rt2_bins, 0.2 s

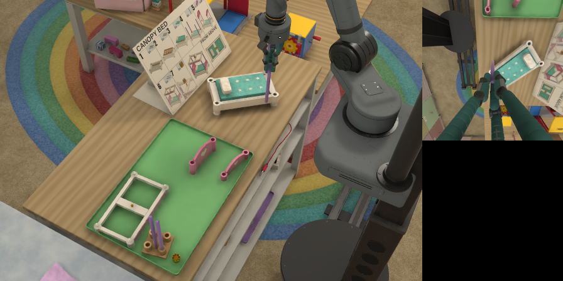R 438 -173 251, -1 1 -100, 73 69 0, 10. Base. Camera -32 1059 1496, 31 -54 -78, -87 -49 -1

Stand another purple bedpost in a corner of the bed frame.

0 124 96 126 128 128 121 255 128 128 128
